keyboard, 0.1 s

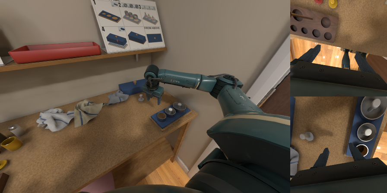R 54 374 480, 11 96 25, 84 4 -55, 64. L -460 262 51, 0 100 0, 85 0 52, 110. Base. Head -32 36. Camera 520, 0 58 81, 100 0 0

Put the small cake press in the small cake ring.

R> a7 w10 i1 q4
